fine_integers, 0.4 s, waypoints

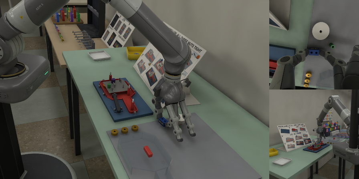R 684 -14 890, 0 0 -100, 63 -78 0, 30, tips 0 -28 176, 30 124 158, 0 25 178, -30 123 158. Base. Camera 608 -770 1450, -6 86 -51, 99 12 9
68372,-1421,89004,29588,10436,-19,3002,0,-2830,17569,3034,12361,15800,0,2502,17808,-3034,12342,15798,0,0,0

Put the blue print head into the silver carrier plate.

68338,-1494,92118,29589,10437,-21,1427,0,-1805,17255,3034,11088,16800,0,1089,17274,-3034,11044,16822,0,0,0
